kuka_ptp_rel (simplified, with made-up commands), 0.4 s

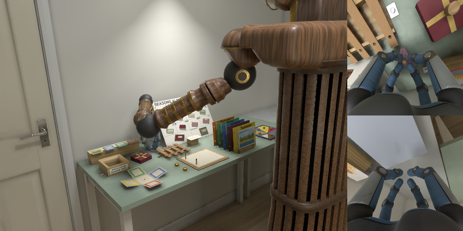R joints 107 119 -125 129 59 -43 17, 361 -725 149, 21 -37 -91, 93 35 8, 24, tips 0 -22 179, 22 0 179, 0 22 179, -22 0 179. L joints 58 60 -82 89 62 -99 -33, 690 385 22, -7 -2 -100, -49 87 2, 24, tips 0 22 179, 22 0 179, 0 -22 178, -20 0 178. Torso joints 319. Camera -760 1005 646, 85 -46 -27, -49 -87 -5

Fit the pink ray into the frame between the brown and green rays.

R: GRIP(24.3)
L: PTP_REL {A1 0.00, A2 0.14, A3 0.19, A4 0.29, A5 0.17, A6 -0.32, A7 0.19}
L: GRIP(24.3)
L: SET_ring({ring_x -2.3, ring_y 0.7, ring_z 0.8})
